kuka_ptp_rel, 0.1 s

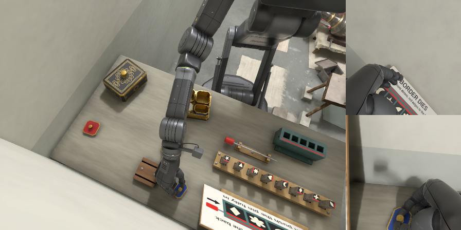R joints 39 21 -13 49 36 -40 31, 667 -318 823, 26 46 -85, 87 -50 0, 1, tips 16 37 124, 16 60 125, 6 44 72, -10 40 64, -21 40 57. L joints 9 27 12 104 92 -47 34, 504 244 1104, 27 -96 1, -96 -27 -4, 96, tips 15 12 123, 21 -106 124, 4 -106 125, -13 -107 122, -28 -104 102. Torso joints 367. Base. Camera 735 -352 1580, -40 -3 -91, -14 99 3

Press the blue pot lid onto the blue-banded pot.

R: PTP_REL {A1 -0.02, A2 0.19, A3 0.07, A4 0.96, A5 -0.34, A6 -0.83, A7 0.58}
R: GRIP(0.4)
R: SET_thumb({thumb_x -1.0, thumb_y -3.7, thumb_z 0.8})
R: SET_index({index_x -1.6, index_y 3.5, index_z 0.9})
R: SET_middle({middle_x 0.1, middle_y 0.2, middle_z -2.2})
R: SET_ring({ring_x 0.0, ring_y 0.0, ring_z -1.3})
R: SET_little({little_x 0.0, little_y 1.0, little_z -0.7})
